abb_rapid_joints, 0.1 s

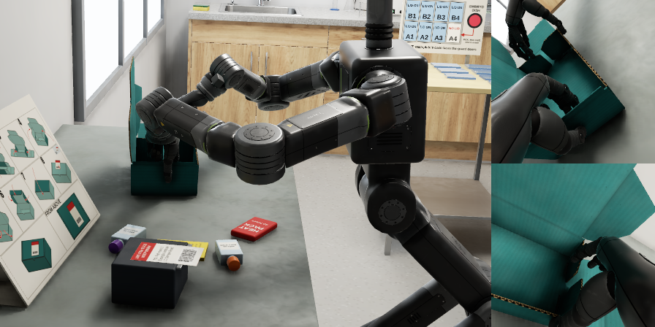R joints 59 43 -53 120 38 -83 64, 501 -131 926, 11 19 -98, 99 0 11, 96, tips 16 -10 122, 21 92 127, 6 113 123, -13 99 122, -27 97 106. L joints 78 37 -73 87 106 -68 -49, 498 85 901, 0 -6 -100, 2 100 -6, 20, tips 16 -28 123, 24 -64 126, 7 -63 124, -10 -41 63, -21 -40 57. Torso joints 252. Base. Camera 332 1827 1490, -1 -95 -30, -100 -1 4
T_ROB_R: MoveAbsJ [59.2,42.6,-52.6,120.4,38.3,-83.1,64.1], vmax, fine, tool0;
T_ROB_R: g_MoveTo 96.0;
T_ROB_R: Set_thumb [15.9,-9.8,122.2];
T_ROB_R: Set_index [20.6,92.3,127.1];
T_ROB_R: Set_middle [5.7,112.9,122.6];
T_ROB_R: Set_ring [-12.9,98.7,121.5];
T_ROB_R: Set_little [-27.3,96.9,106.1];
T_ROB_L: MoveAbsJ [78.3,37.4,-72.6,86.8,106.0,-68.1,-48.6], vmax, fine, tool0;
T_ROB_L: g_MoveTo 20.3;
T_ROB_L: Set_thumb [15.5,-27.9,123.4];
T_ROB_L: Set_index [23.8,-63.8,125.6];
T_ROB_L: Set_middle [6.6,-62.5,124.2];
T_ROB_L: Set_ring [-10.1,-41.0,62.8];
T_ROB_L: Set_little [-21.0,-39.5,56.9];
Set_torso [251.7];
Set_base [0.0,0.0,0.0];

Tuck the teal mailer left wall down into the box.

T_ROB_R: MoveAbsJ [59.2,42.5,-52.6,120.3,38.3,-83.0,64.1], vmax, fine, tool0;
T_ROB_R: g_MoveTo 81.1;
T_ROB_R: Set_thumb [15.6,-8.4,122.1];
T_ROB_R: Set_index [20.6,93.9,126.6];
T_ROB_R: Set_middle [4.4,103.5,125.5];
T_ROB_R: Set_ring [-13.0,98.5,121.6];
T_ROB_R: Set_little [-27.6,98.4,105.9];
T_ROB_L: MoveAbsJ [78.4,37.4,-72.6,86.7,106.0,-68.2,-48.6], vmax, fine, tool0;
T_ROB_L: g_MoveTo 4.6;
T_ROB_L: Set_thumb [15.5,-33.1,122.1];
T_ROB_L: Set_index [22.7,-55.7,123.5];
T_ROB_L: Set_middle [5.6,-58.5,123.2];
T_ROB_L: Set_ring [-10.2,-41.0,62.5];
T_ROB_L: Set_little [-21.0,-39.5,55.9];
